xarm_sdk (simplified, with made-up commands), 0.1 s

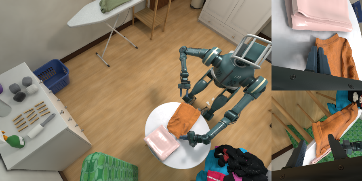R 365 -167 732, 54 61 -58, -35 79 50, 50. L 706 75 736, 37 -63 -68, -39 -77 51, 3. Base. Camera 1215 -14 2134, -34 -33 -88, -73 68 2
right.set_servo_cartesian([364.8, -166.9, 731.9, 139.4, 39.8, 175.0])
right.set_gripper_position(389)
left.set_servo_cartesian([706.0, 74.9, 736.4, 143.3, -32.2, -5.4])
left.set_gripper_position(22)
base.move(0.0, 0.0, 0.0)

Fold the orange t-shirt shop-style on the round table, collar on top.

right.set_servo_cartesian([364.6, -157.4, 729.0, 149.6, 41.1, 178.1])
right.set_gripper_position(351)
left.set_servo_cartesian([706.2, 74.8, 736.1, 143.4, -32.2, -5.3])
left.set_gripper_position(0)
base.move(-0.2, 0.0, 0.0)
